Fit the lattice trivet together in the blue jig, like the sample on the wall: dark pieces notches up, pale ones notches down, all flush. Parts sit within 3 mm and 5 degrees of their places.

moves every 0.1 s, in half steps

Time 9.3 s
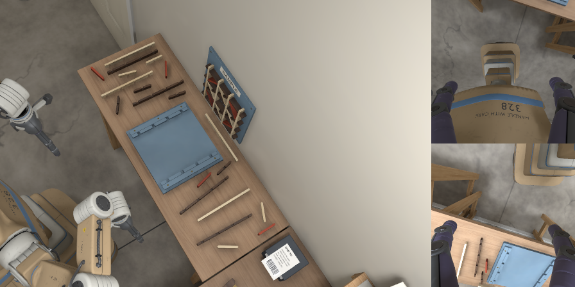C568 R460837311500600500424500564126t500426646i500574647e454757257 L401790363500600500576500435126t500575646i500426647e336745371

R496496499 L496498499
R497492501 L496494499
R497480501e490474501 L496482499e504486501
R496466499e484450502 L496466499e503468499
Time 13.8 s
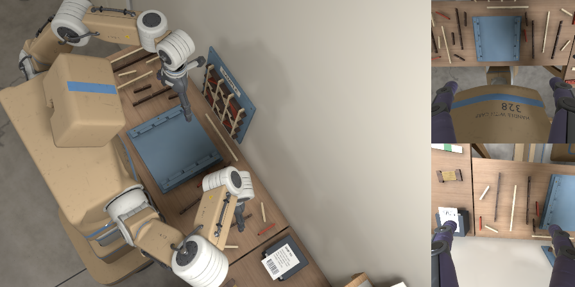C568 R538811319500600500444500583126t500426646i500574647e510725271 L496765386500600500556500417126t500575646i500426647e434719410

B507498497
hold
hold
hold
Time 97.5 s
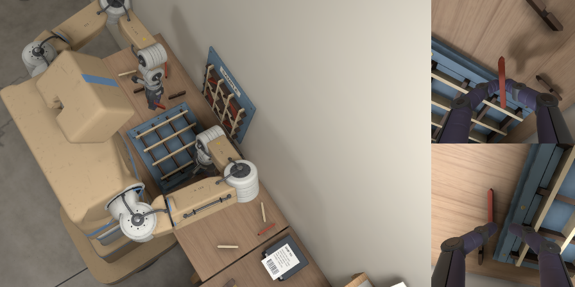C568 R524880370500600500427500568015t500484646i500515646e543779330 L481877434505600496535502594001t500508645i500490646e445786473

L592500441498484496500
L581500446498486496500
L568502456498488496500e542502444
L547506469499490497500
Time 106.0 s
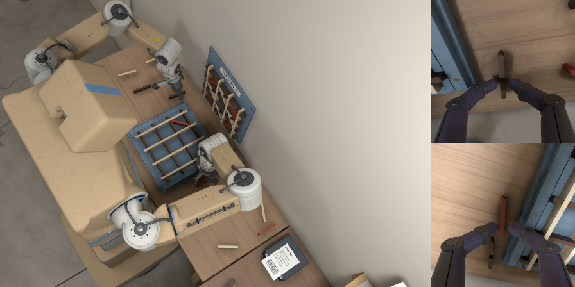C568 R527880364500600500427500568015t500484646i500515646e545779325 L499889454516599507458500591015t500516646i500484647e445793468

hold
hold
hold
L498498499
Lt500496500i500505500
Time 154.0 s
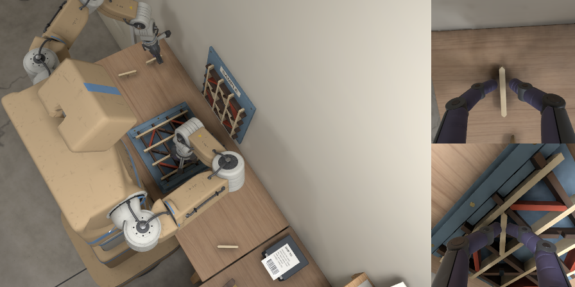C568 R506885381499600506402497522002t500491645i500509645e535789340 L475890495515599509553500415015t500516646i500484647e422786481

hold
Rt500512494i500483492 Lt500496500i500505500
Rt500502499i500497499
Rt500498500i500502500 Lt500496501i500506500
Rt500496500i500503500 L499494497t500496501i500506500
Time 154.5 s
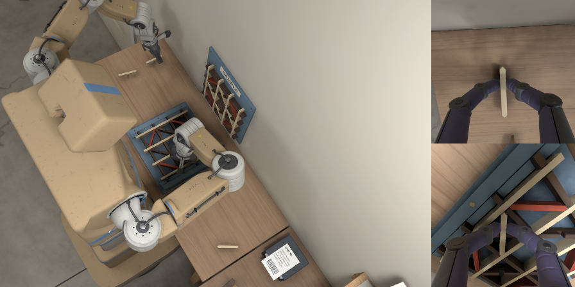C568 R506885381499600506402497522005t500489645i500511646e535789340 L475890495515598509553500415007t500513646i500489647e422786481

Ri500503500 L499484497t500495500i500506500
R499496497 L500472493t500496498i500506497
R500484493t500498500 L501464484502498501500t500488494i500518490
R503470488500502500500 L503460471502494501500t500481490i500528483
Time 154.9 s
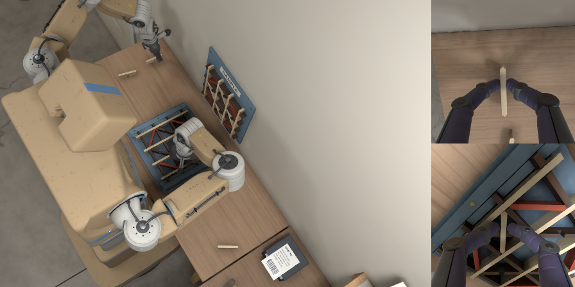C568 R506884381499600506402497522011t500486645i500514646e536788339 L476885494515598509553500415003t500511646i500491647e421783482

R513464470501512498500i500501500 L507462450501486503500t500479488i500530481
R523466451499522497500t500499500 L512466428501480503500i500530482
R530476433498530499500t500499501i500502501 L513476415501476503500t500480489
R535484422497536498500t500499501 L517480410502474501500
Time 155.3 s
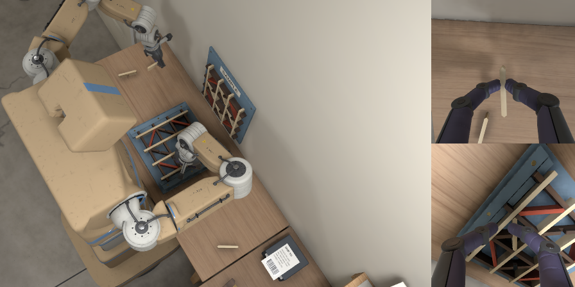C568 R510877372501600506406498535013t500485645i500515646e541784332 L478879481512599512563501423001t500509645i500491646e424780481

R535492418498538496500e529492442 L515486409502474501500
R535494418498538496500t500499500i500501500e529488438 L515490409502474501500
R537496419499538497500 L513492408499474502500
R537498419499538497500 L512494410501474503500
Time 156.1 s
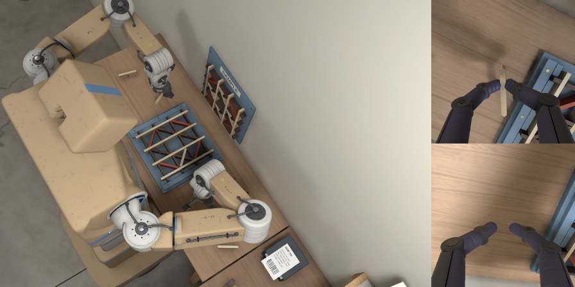C568 R526877339508600504438502579016t500483646i500516647e551782301 L484877445507598518587503450001t500509645i500491646e450780465

R536500421501536496500 L514498411502474501500
R536502421501538496500 L514498411503474499500
R535504422501538496500 L512498417503476499500
R535504422501538496500 L511500423503478499500
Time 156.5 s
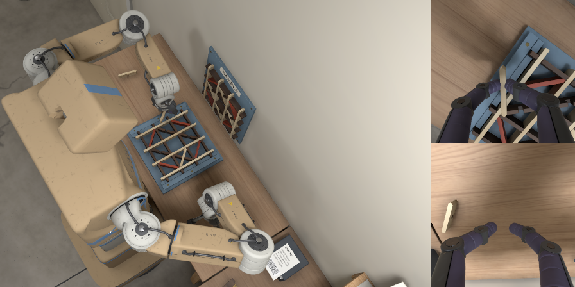C568 R534878323511599502462502592016t500483646i500516647e550783282 L488877426503598520594504467001t500509645i500491646e462782451

R535504422502538494500 L507502435503480499500
R535508422502538494500 L507504447503484499500e536452421
R533512428503534495500 L504506464501488498500e526454436
R527516438503530495500 L502506482501494498500e512484467
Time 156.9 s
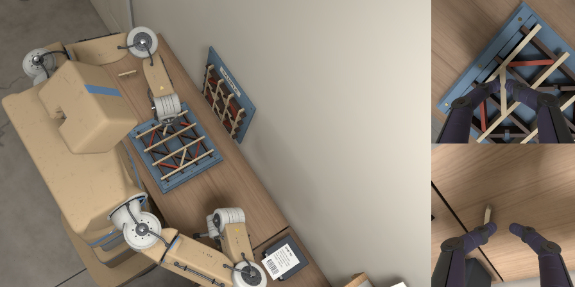C568 R542880307515599501487501599016t500483646i500516647e543784262 L490878415501597523597504478001t500509645i500491646e469778436

R517520461502524494500 L498506492
R508520481501516496500 L497500501
R502512494501508498500
hold
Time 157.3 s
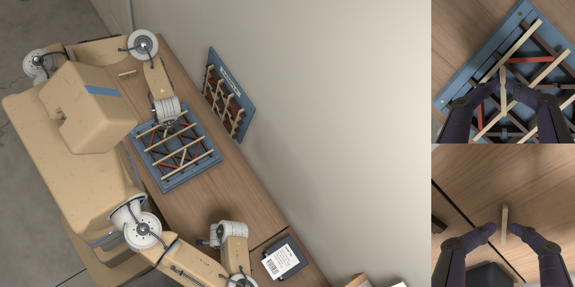C568 R544884301517599500500500600016t500483646i500516647e539786256 L490879414501597522598504479001t500509645i500491646e469778435

hold
hold
hold
L497498501500498500500
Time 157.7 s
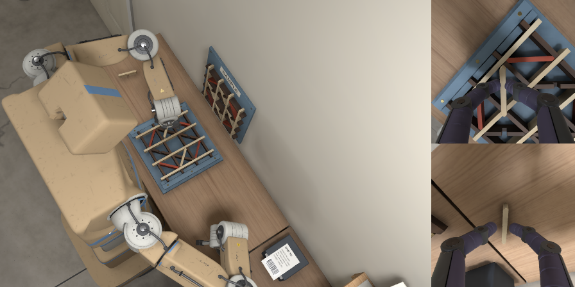C568 R544884301517599500500500600016t500483646i500516647e539786256 L490879414501597522598504479001t500509645i500491646e469778435

R495496504
R494496506
hold
hold
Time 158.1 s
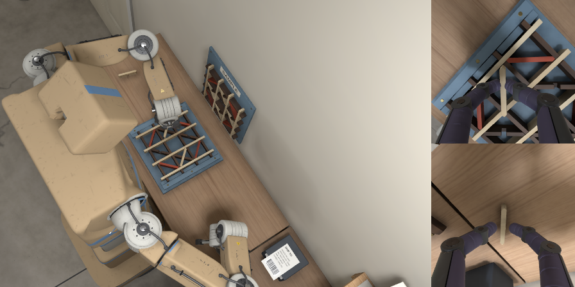C568 R544884302517599500500500600016t500483646i500516647e540786257 L490879414500597522598504480001t500509645i500491646e469778435

hold
R496500502t500502499i500496499 L496498502
R498504503t500506498i500491497 L495500504497502501500
R499506502t500502500i500497499 L495502504
R499504502t500499501i500502501 L496506502
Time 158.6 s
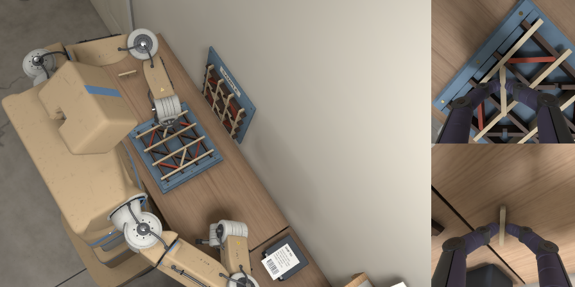C568 R544885302517599500500500600007t500487645i500510645e540787257 L490879414500598521598504479001t500509645i500491646e469779436

R497502501 L497508501498500499500
R497504501 L497506498
R498504499 L497502498496500499500
R500504500 L496504499492500502500
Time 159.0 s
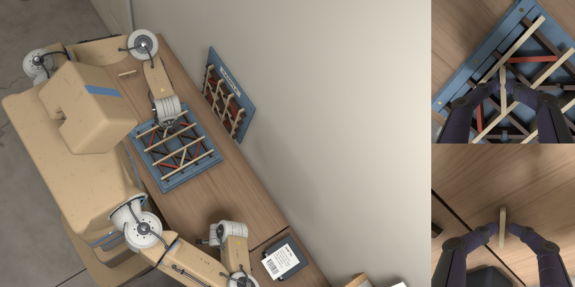C568 R544887302517599500500500600013t500485646i500514647e540787258 L490881414501598520598504479001t500509645i500491646e469780437

R499502502 L497506505485500504500
R497504501 L497506505486500503500
R497504501 L498506503t500481490i500531481
R498502499 L497506501
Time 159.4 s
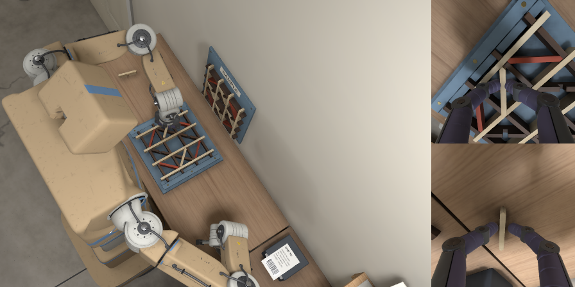C568 R545888302517599500500500600013t500485646i500514647e540788258 L490883414499599512598504479001t500509645i500491646e467781442

R498502499 L497508501
L497510501
R498500503 L497508501
R498498503
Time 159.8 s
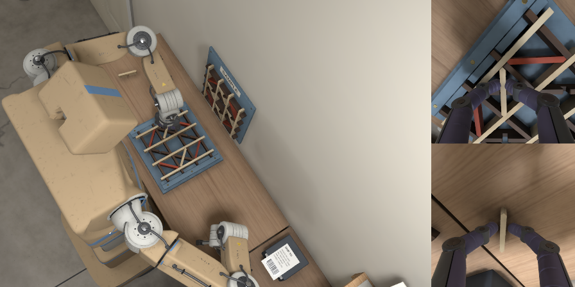C568 R545889302517599500500500600013t500485646i500514647e540789258 L490885414499599512598504479001t500509645i500491646e467783441

hold
L497498501
hold
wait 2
L496498502
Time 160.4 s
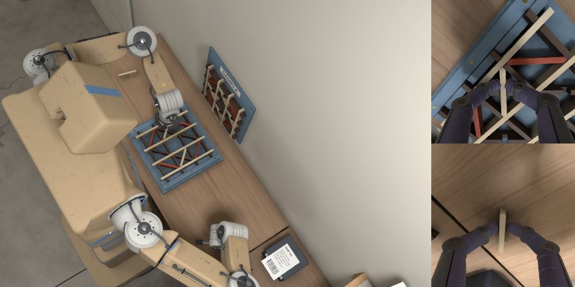C568 R545889302517599500500500600013t500485646i500514647e540789258 L490885414499599512598504479001t500509645i500491646e467783441

L495498504
hold
L496498502
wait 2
R497498501t500505500i500495500 Lt500487494i500521489
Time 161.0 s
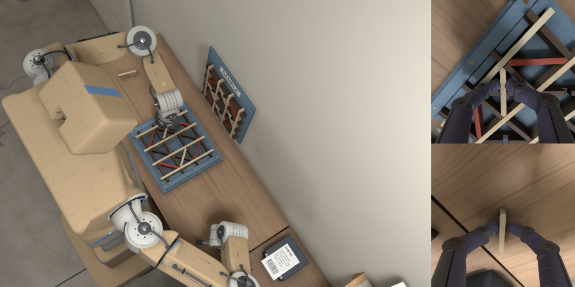C568 R545889302517599500500500600013t500485646i500514647e540789258 L489885415499599512598504479001t500509645i500491646e467783442

Lt500497499i500505498
Rt500505500i500495500 Lt500501500i500499500
R497492501t500505500i500494500 Lt500503500i500497500
R496480502t500507497i500489495 Lt500504500i500496500
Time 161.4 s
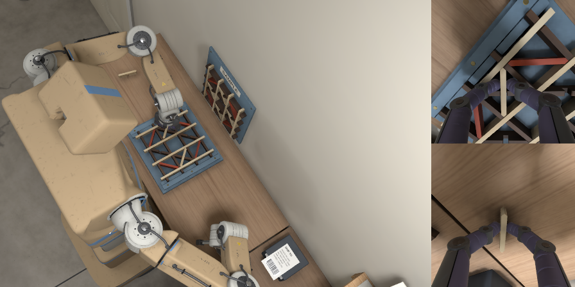C568 R545889302517599500500500600005t500490647i500511648e540789258 L489885415499599512598504479007t500513646i500489646e467783442

R494466508t500515492i500477487 L497496501
R488458528498492499500t500521488i500469480e520478528 L496480502t500503499i500496500
R480458552497484501500i500471482 L492464509500502500500i500496500
R472464575498474503500i500470483 L478456529499514502500t500501500
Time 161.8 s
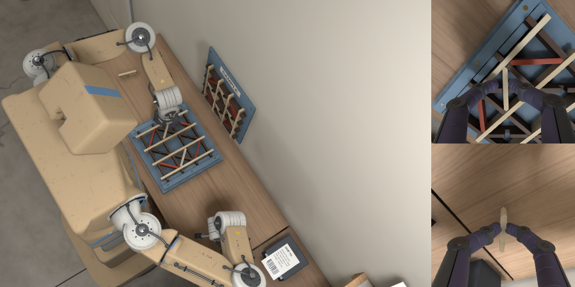C568 R542881309517599501492500600002t500491646i500509646e543785263 L489881416499599512597504478014t500516645i500485646e466780443

R465474592497466505500 L466456552496526502500
R464480601497460505500 L451464573495534504500
R463486603497460505500 L442476587495538504500
R463488603499460504500e513492610 L436484592495540504500
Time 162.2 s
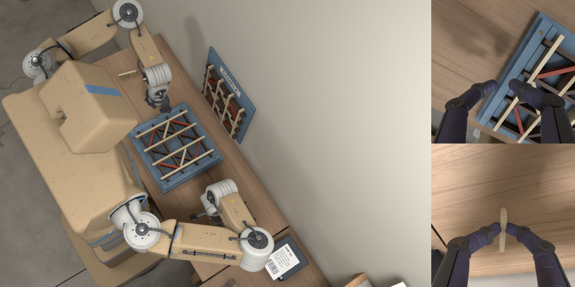C568 R535878330513599503465502594002t500491646i500509646e550783286 L479875432500600509589504454015t500516646i500485646e456773458

R462490600499462504500e504492606 L436492592495540504500
R464492601501462503500e498494600 L436496592495540504500e406498579
R462494600501462503500 L438498593495540504500e398516574
R462494600501460503500 L437502595495540504500e391522567
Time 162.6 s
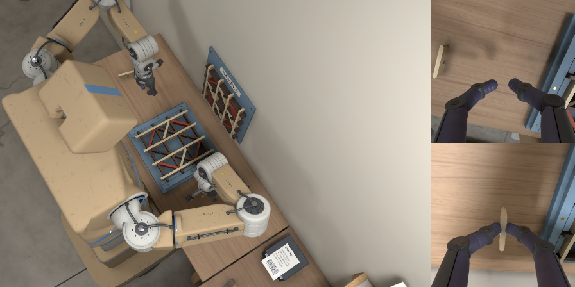C568 R528877351509599506440501580002t500491646i500509646e550782308 L466874451500600505572504430015t500516646i500485646e437772474

R464494601501460503500 L437504595496540502500e391524552
R465496599502462504500 L439508592494540501500e391524541
R463496598503462502500 L438514589494542501500e399528529
R465496599503460502500 L447522580497538501500e417530519
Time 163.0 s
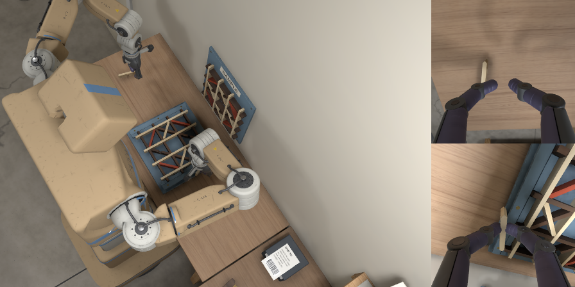C568 R521876373505600508420499561002t500491646i500509646e544782326 L454877471500600501549501413015t500516646i500485646e413777484

R466498598503460502500 L457532560500532500500
R467500596504460501500 L475536534500524500500
R467500593504462501500 L492530512500516500500
R470500585504466501500 L500516500500510500500
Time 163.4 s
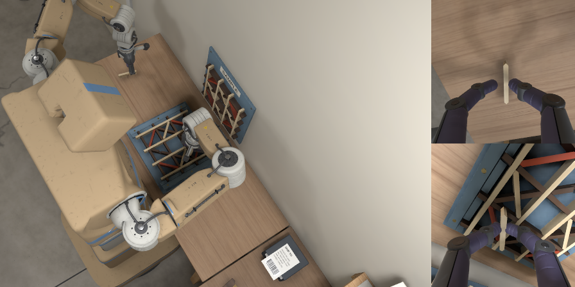C568 R514877393501599510407497536002t500491646i500509646e535783341 L450884477500600500535500406015t500516646i500485646e406782485

R473502576504470501500 L499504497500504500500
R481506554506478499500
R488508533504484498500
R494506513
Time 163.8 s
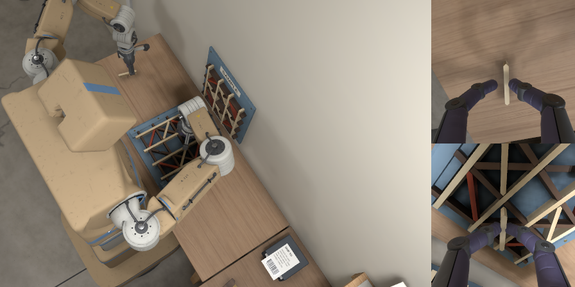C568 R510879404500599512402497522002t500491646i500509646e527785349 L449885477500600500534500406015t500516646i500485646e407782485

hold
hold
hold
hold
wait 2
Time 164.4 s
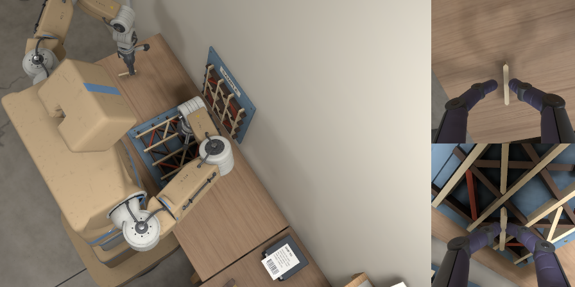C568 R510879404500599513402497522002t500491646i500509646e527785350 L449885477500600500534500406015t500516646i500485646e407782485

R501498491 L502496494
hold
hold
hold
hold
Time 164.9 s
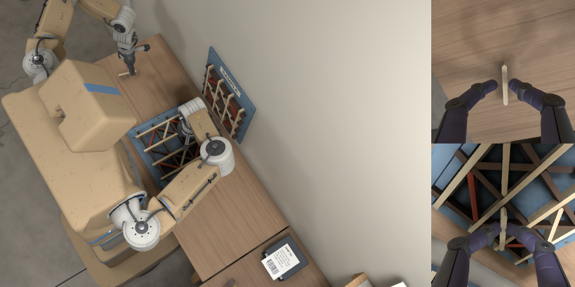C568 R510879403500599513402497522002t500491646i500509646e527785349 L450885477500600500534500406015t500516646i500485646e407782485

R499496497502500501500 L498498496
R501496496508500503500 L498502492
R499498494511500502500 L499504490
R501502496 L500504493
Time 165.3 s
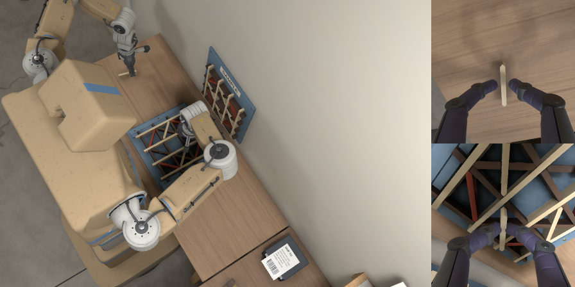C568 R510879403499599517402495522002t500491646i500509646e530785347 L450886476500600500534500406015t500516646i500485646e407783485

R499506497 L499502497
R498508499 L498502499
R498506499503500499500 L499502497
R501504498506500499500 L499504497
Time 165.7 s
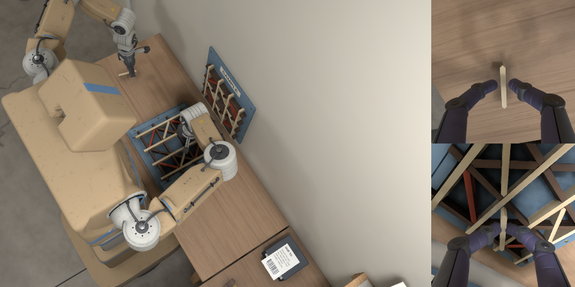C568 R511881404499598518402495521002t500491646i500509646e530787347 L450887476500600500534500406015t500516646i500485646e408783485

R501504496511500498500 L499504497
R500506493515500496500 L499504497
R498506492511500498500 L498502496
R497506493 L498502496
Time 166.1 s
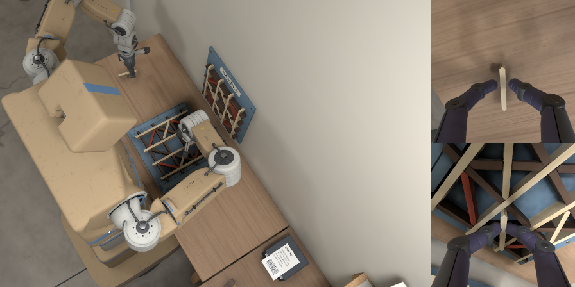C568 R511883403501597526402495521002t500491645i500509646e533789343 L450888476500600500534500406015t500516646i500485646e408784485

R498506496 L499502497
R499508497 L499502497
R499508497 L499502497
R499506497
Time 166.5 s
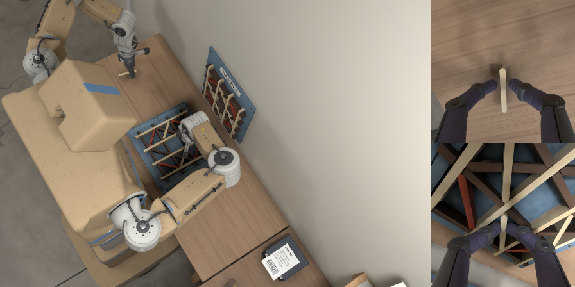C568 R511885403500597525402495521002t500491645i500509646e533790343 L450889476500600500534500406015t500516646i500485646e408785484

hold
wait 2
Rt500512494i500481490 L499498497t500496500i500504500
Rt500502499i500496499
Rt500498500i500502500 Lt500496500
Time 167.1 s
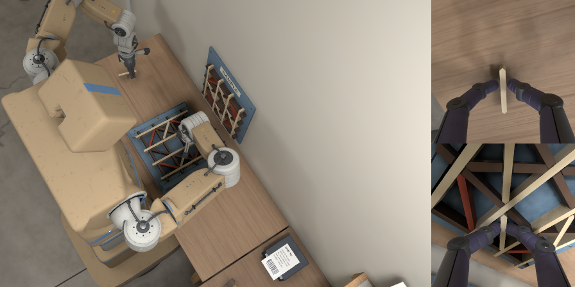C568 R511885403500597526402495521003t500490646i500509647e532790343 L450890476500600500534500406009t500513646i500487646e408785484

Rt500497500i500504500 L499492497t500496500i500504500
Rt500495500i500505500 L501478496t500496500i500504500
R498494496t500495500i500505500 L503464488500498500500t500501500i500501500
R500482493t500494500i500503500e502482501 L512456467500492500500t500493497i500512495
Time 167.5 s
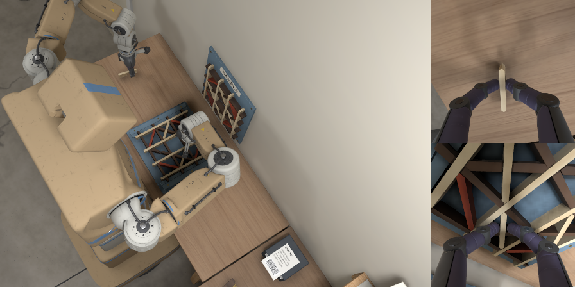C568 R510885403500597526402495521012t500486646i500514647e532790343 L450886476500600500535500406006t500511646i500488647e408783485

R506468484i500502500 L520456444502484501500t500485493i500523488
R515460459496500499500 L533462418502474501500t500480489i500529483
R524458435493500500500t500501501 L542470401502466501500e580490484
R533464414490500501500 L543482392502464501500t500480489i500529483e596496475
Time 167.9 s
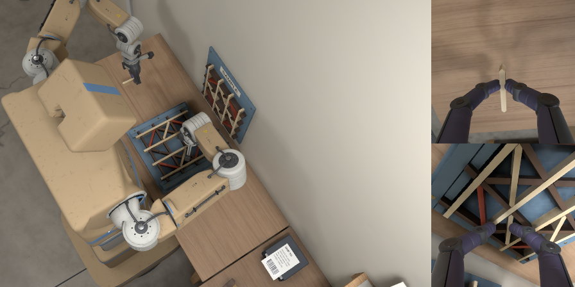C568 R513878396501597523402496521017t500482646i500516647e537783338 L456879461500600501550501413002t500509645i500491646e418780483

R537470402487500501500t500502500 L543486392502462501500t500481490e603502465
R538474396486500500500 L542490393502462501500e602508455
R539474394486500500500 L544490390502462501500e605508443
R538476393486500500500 L543494389503462499500e602506433
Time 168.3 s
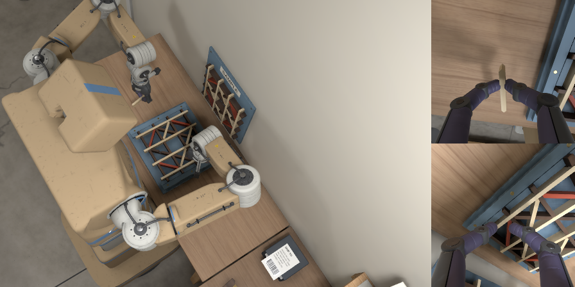C568 R521872376501599515402497521016t500484646i500516647e545777324 L466877439499600503571503429002t500509645i500491646e439781474

R539480391484500502500 L544494387501462498500e602494419
R539482394486500503500 L543496392501464498500e591494414
R538482396487500501500 L543496392503462499500e582500406
R533486407488500499500 L543498392503462499500e573494397
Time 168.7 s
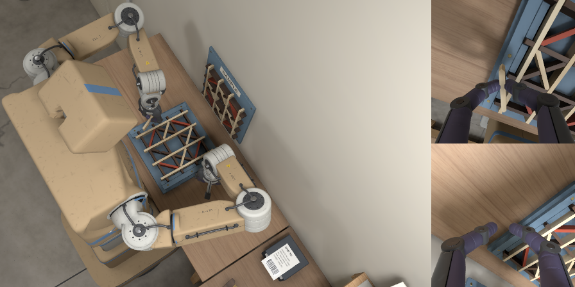C568 R530869354500600507402498522016t500484646i500516647e549772307 L475877416498600504587504451002t500509645i500491646e459781455

R528488422488500499500 L541498395501464498500e563494398
R519498443490500501500 L538500407501468498500
R511504466493500500500 L529504423501472498500
R503506485 L519508446501478498500
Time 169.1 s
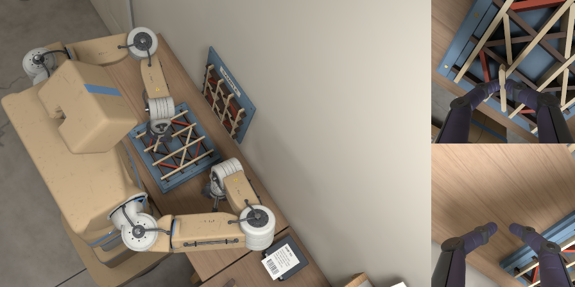C568 R535869341500600501402500522016t500484646i500516647e550771298 L483877397497600505596505472002t500509645i500491646e469781436

L511508466499486497500
L504506483499494497500
R497496501
hold
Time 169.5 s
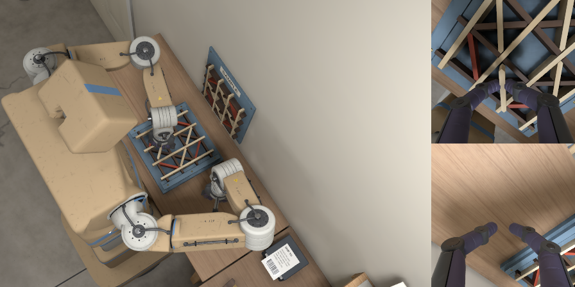C568 R535869340500600500402500522016t500484646i500516647e550771298 L485879392497600506598504479002t500509645i500491646e470783431

hold
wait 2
R496496502
R497496505 L497498505
hold
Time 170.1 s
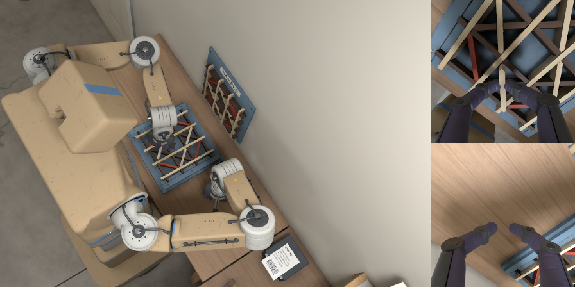C568 R535869341500600500402500522016t500484646i500516647e550771298 L485879392498600505598503478002t500509645i500491646e470783431

R496498502
hold
hold
L496498499
L496504499498498503500
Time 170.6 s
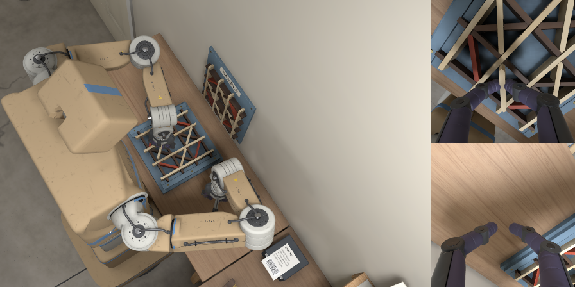C568 R535869341500600500402500522016t500484646i500516647e550771298 L485879392497600505598504478002t500509645i500491646e470783432

L496508499495498504500
L498508499493500503500
L497504498494502501500
L497502498493500503500
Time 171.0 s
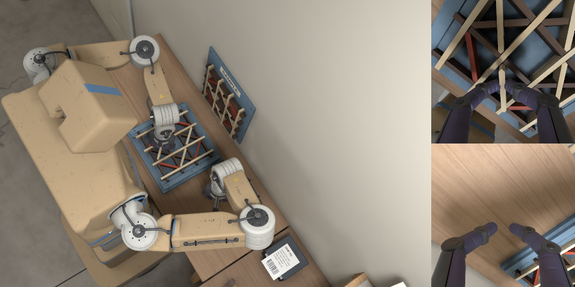C568 R535869341500600500402500522016t500484646i500516647e550771298 L485881392495600501597505478002t500509645i500491646e470785433

L496504502488500504500
L497506505486500503500
R496496502 L497506505490500501500
L498506503
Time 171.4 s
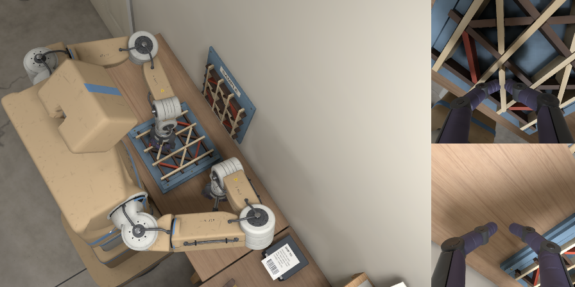C568 R535869341500600500402500522016t500484646i500516647e550771298 L485883392493600494597505478002t500509645i500491646e468787438

L499508502
L498510499
L497510501
hold
